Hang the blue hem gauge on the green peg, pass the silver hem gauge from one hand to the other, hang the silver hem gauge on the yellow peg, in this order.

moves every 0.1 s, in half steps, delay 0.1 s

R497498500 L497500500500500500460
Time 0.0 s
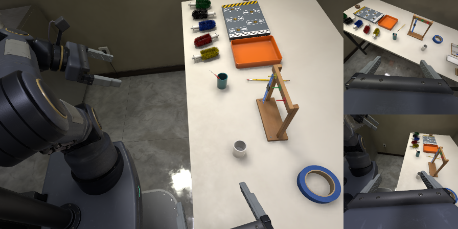C555 R503606272483549586597492524110e449540196 L445605360572565524536495407110e445548284

L503506506500504500460e485492502
L509516514497508500460e458480508
L520536529494516500500e438460538
L530556544492524503500e430442585
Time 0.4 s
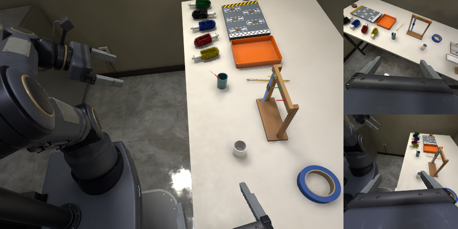C555 R503606272483548586597492524110e449540196 L446607362573565520532494405102e441546285

L541570553493530505460e432440625
L552576556493532505460
R499500501 L561574552493532505468
L566568546494530503500
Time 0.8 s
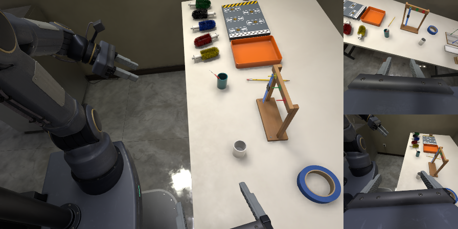C555 R503606272483548586597492524110e449540196 L456622373573568500510488401044e427535309

L576564542494526503500
L585560537497524503500
L592554530500520503500
L599546522503516503500
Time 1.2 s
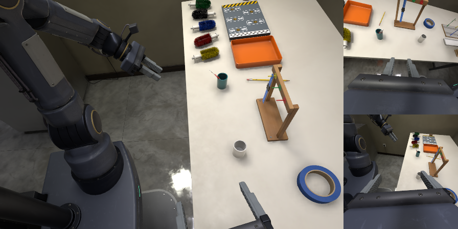C555 R503606272483548586597492524110e449540196 L473636381570570483491485402034e416534340

L604538513503510503500
L608530506504506504500
L610522498506502503500
L611514490507498501500
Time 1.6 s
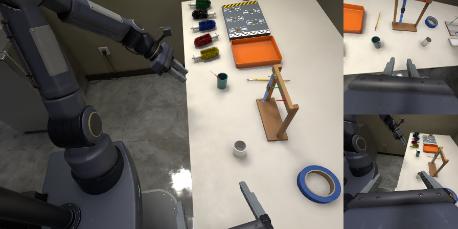C555 R503606272483549586597492524110e449540196 L496644384566572479484486402034e413543363

L611506485509494502500
L610502481509492502500
L608496476509490502500
L605494474510488504500
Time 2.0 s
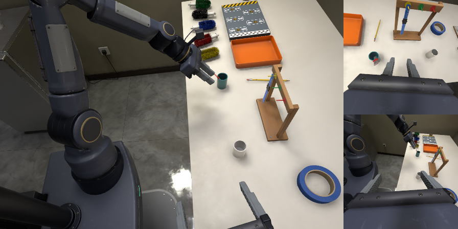C555 R503606272483549586597492524110e449540196 L519646380565574485487491401034e423549373

L598488473511488502500
L593486471510486501500
L588488472509486502500
L578496479507490501500
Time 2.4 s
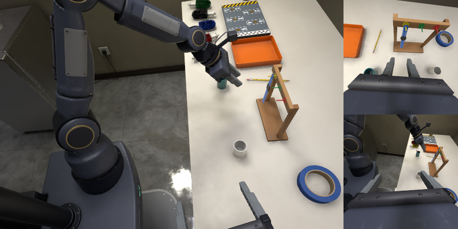C555 R503606272483549586597492524110e449540196 L541645374565576495496497400034e441550368

L566504487506494500500
L545508495
L524506500
L507504501
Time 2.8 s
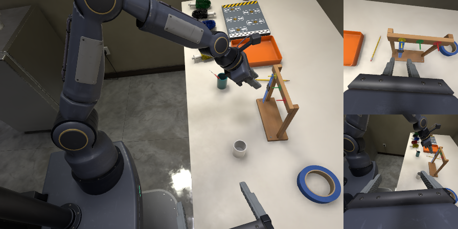C555 R503606272483549586597492524110e449540196 L553646371564577500500500400034e455551360

L500500500
L499498499
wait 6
L497496500
L496496499
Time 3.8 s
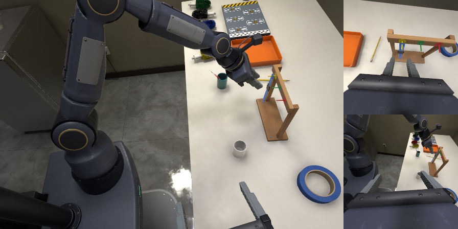C555 R503606272483549586597492524110e449540196 L554646371564577500500500400034e456552360

hold
hold
L510500501
L524502500500500500492e520514502
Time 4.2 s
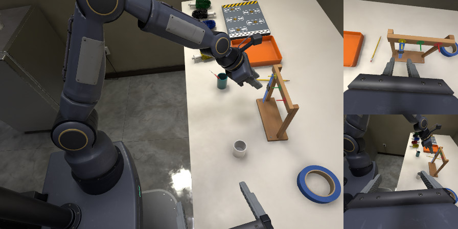C555 R503606272483549586597492524110e449540196 L554646371564577500500500400034e456552360

L538506500e531520501
L544506499
L538506500
L527502497
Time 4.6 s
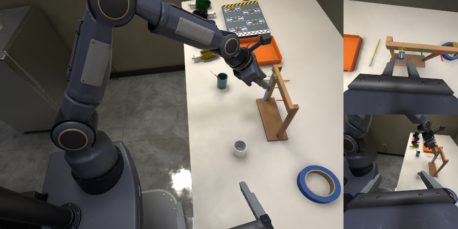C555 R503606272483549586597492524110e449540196 L561647372564577500500500400034e461555360

L513500498
hold
L499498501
L499498501500500500486
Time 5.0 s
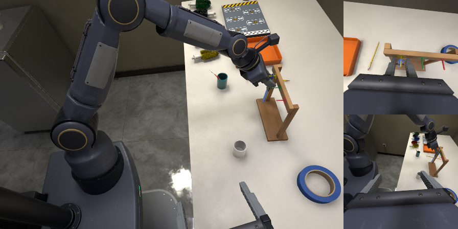C555 R503606272483549586597492524110e449540196 L565648371564577500500500400026e464557359

L500498500
hold
hold
L499498499500500500496
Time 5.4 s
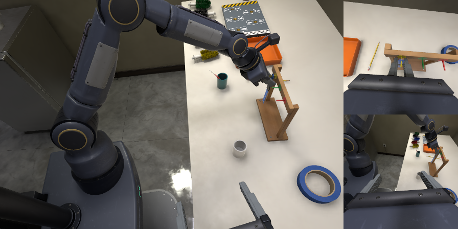C555 R503606272483549586597492524110e449540196 L565648372564577500500500400014e465557359

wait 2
L490496499
L482494499
L476494500
L476496500
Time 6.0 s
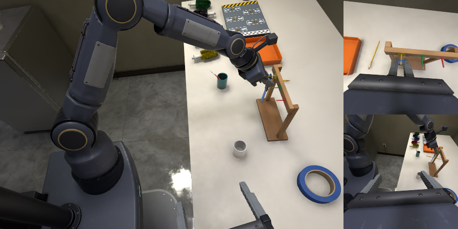C555 R503606272483548586597492524110e449540196 L563647372564577500500500400014e463557359

L479498500
L480496498
L484496485
L489496471
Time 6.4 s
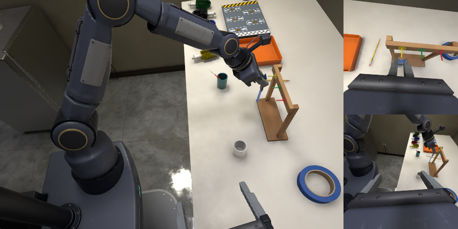C555 R503606272483549586597492524110e449540196 L559647371564577500500500400014e460555360

L494496454
L496498445
L499498453
L501500469
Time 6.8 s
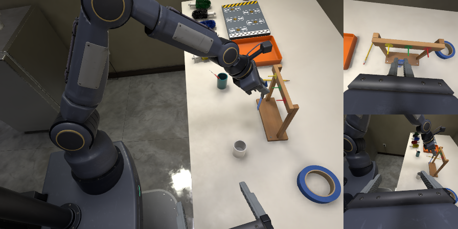C555 R503606272483549586597492524110e449540196 L558647362564577500500500400014e460552354

L506500487
L508500497
hold
hold
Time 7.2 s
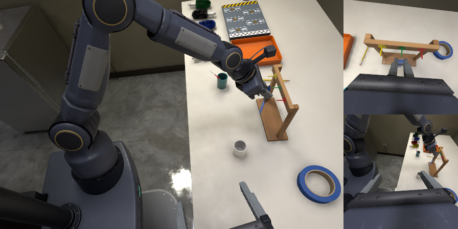C555 R503606272483549586597492524110e449540196 L560647359564577500500500400014e462552351

L499498499
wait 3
L500500500
L504500501
L508500500
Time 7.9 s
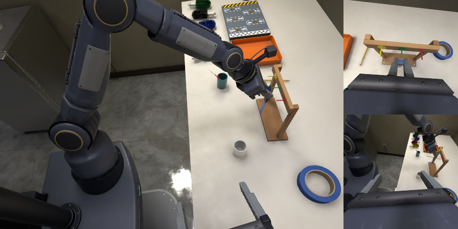C555 R503606272483548586597492524110e449540196 L560647359564577500500500400014e462552351

L510500498
L511498499
L514498499
L514500499
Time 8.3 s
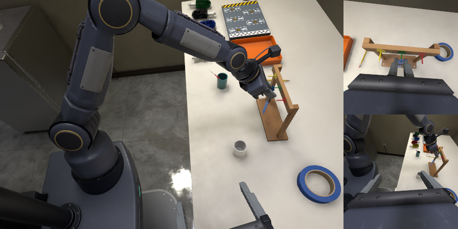C555 R503606272483549586597492524110e449540196 L563647359564577500500500400014e464553351

L513500501
L507500501
L503500500
hold
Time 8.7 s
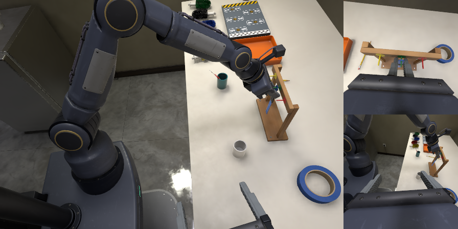C555 R503606272483549586597492524110e449540196 L565648359564577500500500400014e466554350

hold
L499498499500500500520
hold
hold
hold
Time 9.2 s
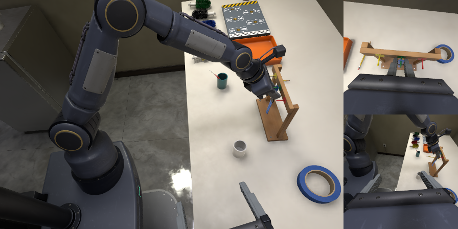C555 R503606272483548586597492524110e449540196 L565648359564577500500500400025e466554350

hold
hold
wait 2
R503504514500502500460 L483496501
R509510532499506499460 L466494502
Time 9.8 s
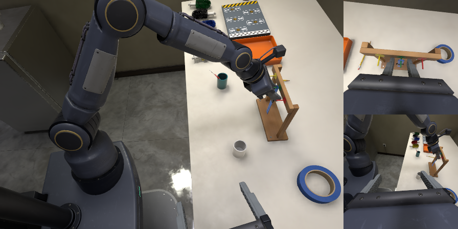C555 R504606272483549586597492524110e449540196 L565648359564577500500500400034e466554350

R518520560497510497460 L450488511500500497500
R527528584497514497460 L439484526500502497500
R531532596498518496460 L446480556501504499500
R533534600498520496460 L457476580501506499500
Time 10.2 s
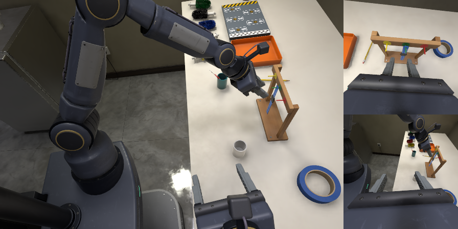C555 R508611287490550586598491516071e456541199 L555645363565576500499500400034e458550354

R530536600498520496470 L463472594500508497500e443512572
R528536603498522496500 L462470601500510497500
R526536605498524496500 L461468605501510496500
R525536604501524496500 L462468601501508496500
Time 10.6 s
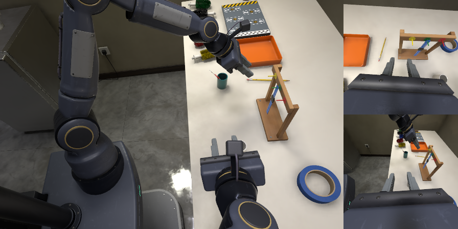C555 R515619309504551586599489502034e468545208 L547640384566575496493501400034e446552368

R522536604503524494500 L462472595501508496500
R518538603501526496500 L466472588501508499500
R512536594501524496500e603592518 L473478565501506499500
R508530577503522497500e608616506 L485488535
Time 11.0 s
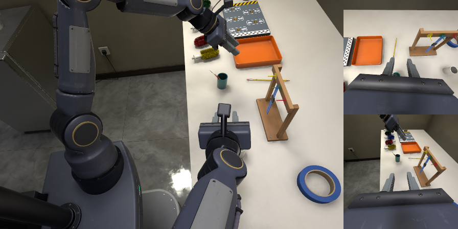C555 R519627331520551584598486485034e482553219 L540634404567573493487502401034e438554375

R511522575506526497500e596622525 L491492519
R506526589506528497500e575618566
R499532599506532497500 L496498502
R491536602508534497500
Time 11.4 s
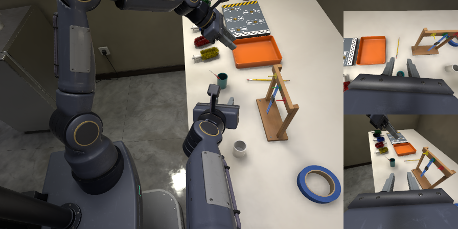C555 R521634349536548580593485467034e501576226 L538633407568573493487502401034e437555377

R485534597510536498500
R479534594510538498500
R472534593510538498500
R463534588511538499500 L499498499
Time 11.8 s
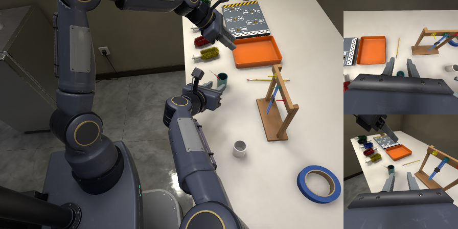C555 R518642370556544570581487443034e503592252 L538633407568573493487502401034e437555377

R457532580513540501500
R452530570513540501500
R455528562513536501500
R471526552510528501500
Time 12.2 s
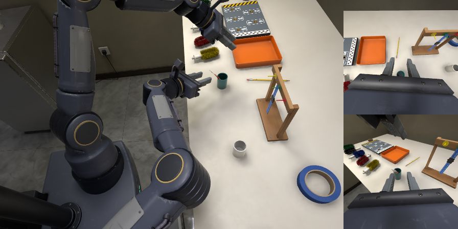C555 R509649387573539555562494422034e489603279 L538633408568573493487502401034e437555377

R491522540507520501500
R507514522
R512506511501502499500
hold
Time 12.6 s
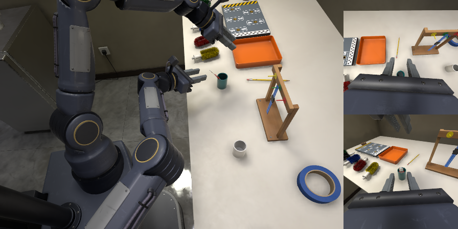C555 R508653395579538548553497415034e476611292 L538633408568573493487502401034e437555377

hold
hold
hold
R500498497
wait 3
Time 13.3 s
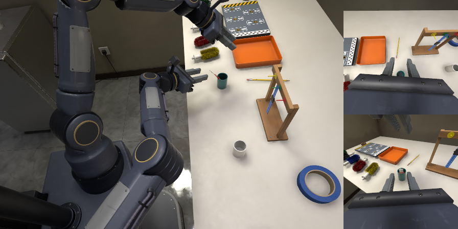C555 R509654395579537548553497415034e476611292 L538633408568573493487502401034e437555377

hold
hold
R497496497 L498498496
R496496496
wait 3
R510502504
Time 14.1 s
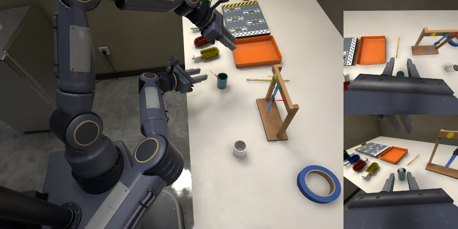C555 R509653395579538548553497415034e476611292 L538633407568573493487502401034e437555377

R522508512501500499492
R532514518
R538516521
R532512518
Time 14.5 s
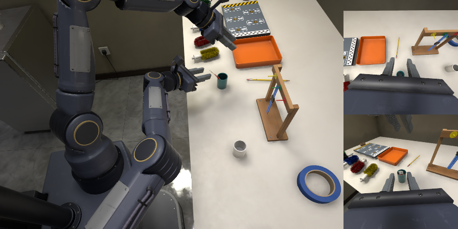C555 R513655398580537548553497415034e474614294 L538633407568573493487502401034e437555377

R523510513
R510504507
hold
hold
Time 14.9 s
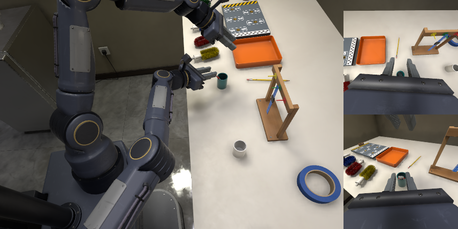C555 R519658401580537548553497415026e470618296 L538633407568573493487502401034e437555377

R498498496500498500486
R500498497
hold
hold
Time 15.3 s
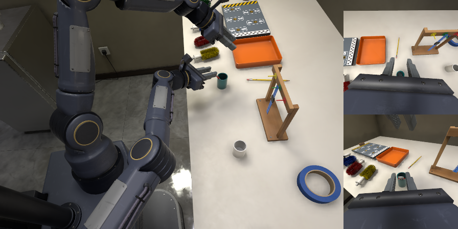C555 R519658401579537549553497416026e471618296 L538633407568573493487502401034e437555377

hold
R500498497500500500496
hold
hold
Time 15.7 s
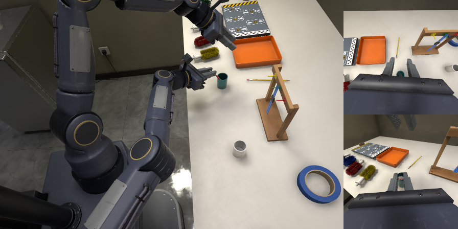C555 R519658401579537549553497415014e471618296 L538633407568573493487502401034e437555377

hold
R494486495
R488470492
R480452487
R471442482
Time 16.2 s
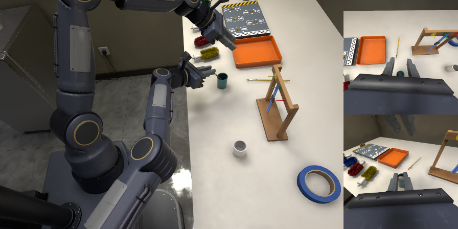C555 R518654401579537549553497416014e472616295 L538633407568573493487502401034e437555377

R468426473501496499500
R470422467501490499500
R490446467501478496500
R510472468501468493500
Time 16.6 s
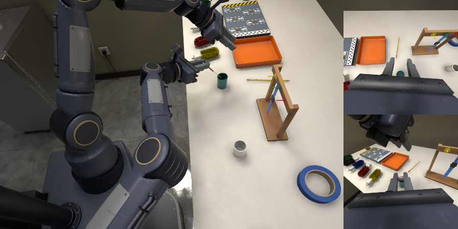C555 R512640395577536553558497419014e479605289 L538633407568573492487502401034e437555377

R520488469502464491500
R518492471500464492500
R517494469498462490500
R517492469498462490500
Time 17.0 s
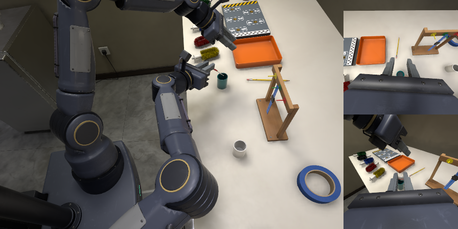C555 R516637389563531571576493436014e492599275 L538633407568573493487502401034e437555377

R514492470497464489500
R513492471494464489500
R510494474492464490500
R510494474492464490500 L497498497501502499500
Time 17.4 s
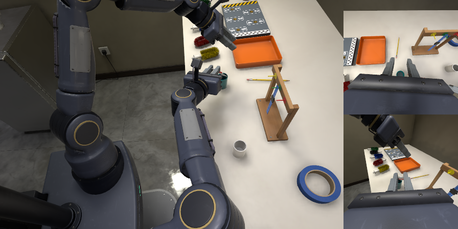C555 R519636383544530585590485459014e501597260 L538633407568573493487502401034e437555377

R510494474491464489500 L494500492500506497500
R507494474490464488500 L491502483501510496500
R504494474488464489500 L483508471503518494500
R503494476487466491500 L477512463504526490500
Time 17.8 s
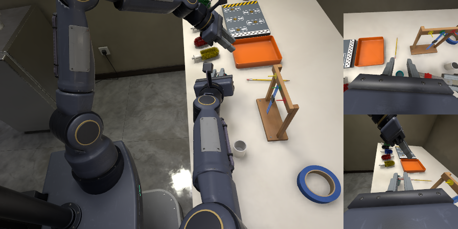C555 R521635378523534591596475485014e503591251 L537634405569572489481503402034e436555378

R502494477484466491500 L471516455505530488500
R500494476484468491500 L469518450505532488500
R499494477484468491500 L471518449502534489500e473520527
R499496477483468492500 L471518449502536489500
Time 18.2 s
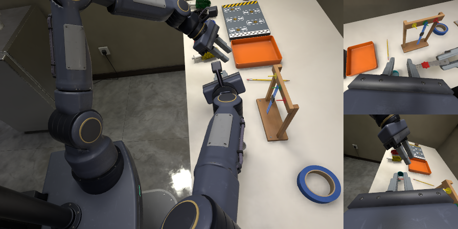C555 R522635374504543590594468511014e498580251 L531638396570567476461509408034e430557381

R496498480478468494500 L469518450504536487500
R493498480478468494500 L468516449504534487500
R493496480478468494500 L466518448504534487500
R495498482477470495500 L468518449505534488500
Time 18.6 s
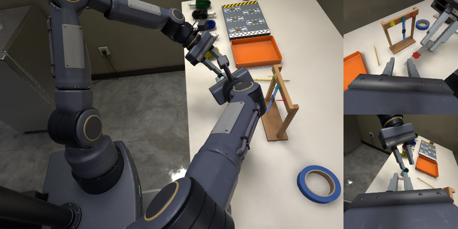C555 R522634370486556582587467537014e494576256 L525642386568561460440515421034e425561385

R494498483477472498500 L468518452505534488500
R491498486480474498500 L470516456504530490500
R492498488484480499500 L479510467502522491500
R494498489490488499500 L486506477501514496500
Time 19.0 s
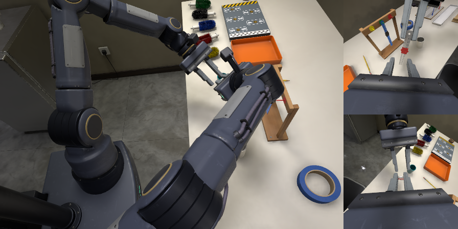C555 R521634367472568568577473558014e491579264 L519646377562557447426523437034e423564389

R495498493496494499500 L492502488501506499500
hold
hold
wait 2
L499498499
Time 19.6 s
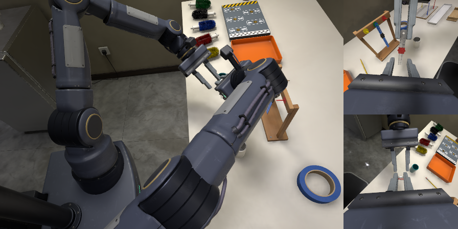C555 R520634366470570564574475562014e491581267 L518646375561557445423525441034e422565389

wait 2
L505506491500502500500
L513516485500504500492
L523524478
L527526473
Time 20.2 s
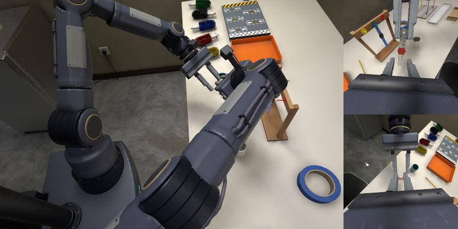C555 R520634366470570565574475562014e491581266 L520649373560557444422525442033e424567391

L523522475
L516516479
L508508488
hold
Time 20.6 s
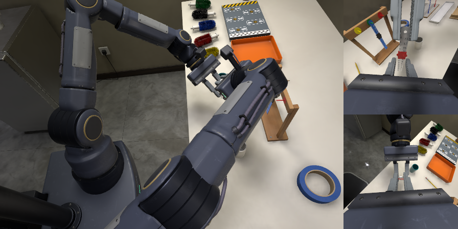C555 R520634366470570565574475562014e491581266 L525654369560557443422524442026e429571393

hold
L499496499500500500486
L499498499
hold
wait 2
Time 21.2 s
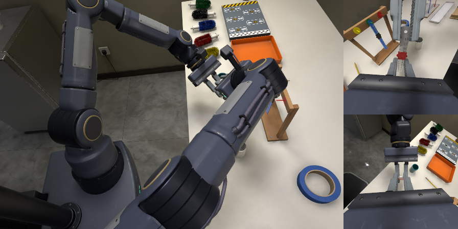C555 R520634366470570565574475562014e491581266 L525654369560557443422524442014e429571393

L497498497500500500496
hold
hold
hold
R499498499500500500519
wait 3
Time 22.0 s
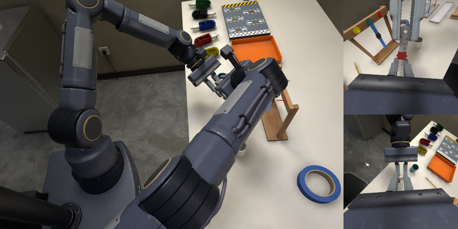C555 R520634366469570564574475562014e491582267 L525654369560557443422524442014e429571393

hold
hold
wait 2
R502488489
R507476477
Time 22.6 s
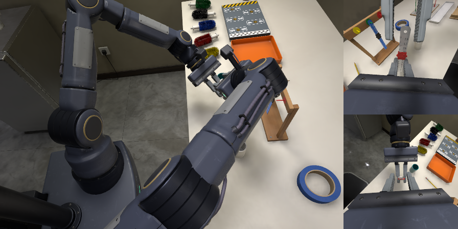C555 R520634366469570564574475562033e491582267 L525654368560557443422524442014e429571393

R512460457500504500500
R511452443499510501500
R500462443496520504500 L503498497500496500500
R485482448495530506500 L510498498497490500500
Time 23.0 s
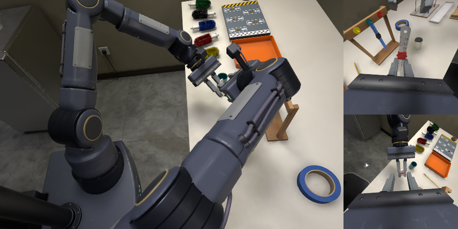C555 R523626357473570566578476558033e491574260 L525654368560557443422524442014e429571393

R474494452493534507500 L521500500494480500500
R475496450493536507500 L531500501493472499500
R475496453493536507500 L538500500491468498500
R475496453493534507500 L538500500489466498500
